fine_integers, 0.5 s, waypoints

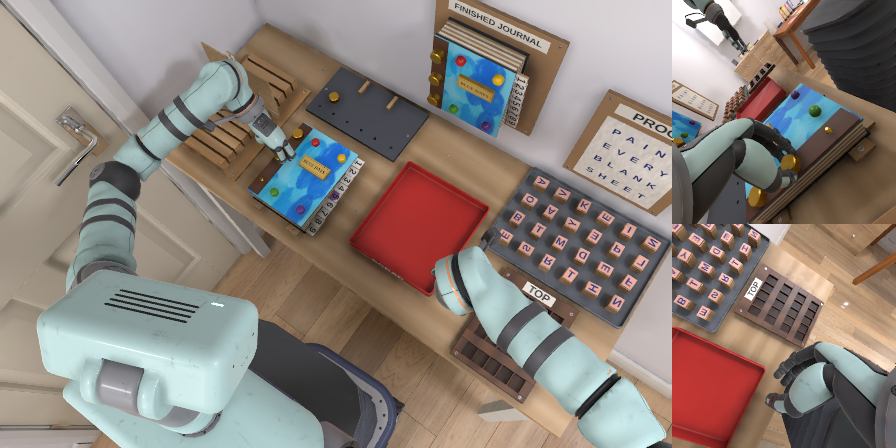R 391 -156 168, 28 65 -71, -28 -65 -70, 19, tips 12 24 104, 20 55 105, 5 56 105. L 485 281 60, -1 1 -100, 5 100 1, 14, tips 7 -26 104, 21 -51 104, 4 -54 105. Base. Camera 163 -223 1029, 24 29 -92, 54 -83 -12
39121,-15585,16806,-23200,4789,-1985,1931,1249,2361,10424,1998,5547,10521,543,5557,10517,48451,28061,6032,-712,-31307,-82,1358,701,-2606,10374,2129,-5087,10449,408,-5361,10513,0,0,0

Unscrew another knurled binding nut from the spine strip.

39146,-15631,16778,-23190,4790,-1990,1982,1230,2339,10426,2020,5599,10552,541,5577,10525,48479,28013,6027,15727,-27106,-74,49,1993,-6644,7963,1691,-3108,9443,399,-3133,9312,4,-5,-4
